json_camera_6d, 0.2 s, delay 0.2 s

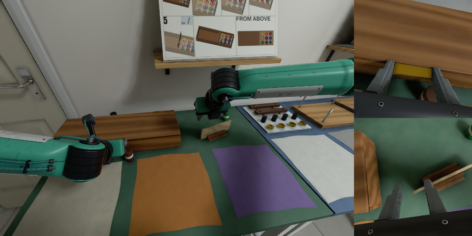R 111 -4 574, -8 40 91, 99 -9 13, 36. L -228 92 523, -12 0 99, 99 -9 12, 60. Base. Head -12 36. Camera 461, 0 -81 -59
{"right": {"position": [0.111, -0.004, 0.574], "rotation": [-0.134, -0.911, 0.390, 0.988, -0.090, 0.128], "gripper": 0.036}, "left": {"position": [-0.228, 0.092, 0.523], "rotation": [-0.090, -0.996, -0.015, 0.988, -0.091, 0.121], "gripper": 0.060}, "base": [0.000, 0.000, 0.000], "head": [-0.208, 0.627]}

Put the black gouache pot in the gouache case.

{"right": {"position": [0.096, -0.005, 0.577], "rotation": [-0.134, -0.911, 0.390, 0.988, -0.090, 0.129], "gripper": 0.046}, "left": {"position": [-0.228, 0.091, 0.522], "rotation": [-0.088, -0.996, -0.013, 0.989, -0.089, 0.117], "gripper": 0.057}, "base": [0.000, 0.000, 0.000], "head": [-0.206, 0.628]}
